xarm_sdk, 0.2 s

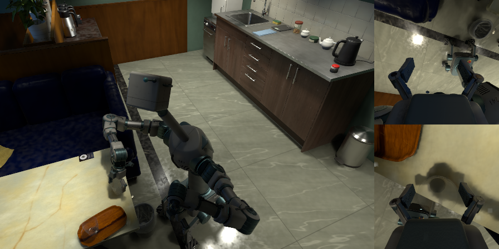R 548 -100 53, 32 9 -94, 27 -96 0, 96. L 442 351 197, 0 0 -100, 0 -100 0, 96. Base. Camera 741 794 1207, -48 -60 -64, -78 62 0
right.set_servo_cartesian([547.9, -100.4, 52.6, 179.9, -19.4, 15.8])
right.set_gripper_position(850)
left.set_servo_cartesian([442.1, 351.3, 197.4, 179.9, 0.1, 0.0])
left.set_gripper_position(850)
base.move(0.0, 0.0, 0.0)

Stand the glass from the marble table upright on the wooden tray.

right.set_servo_cartesian([548.2, -100.5, 51.1, 179.9, -19.5, 15.9])
left.set_servo_cartesian([441.9, 351.2, 197.4, 180.0, 0.1, 0.0])
base.move(0.0, 0.1, 0.0)
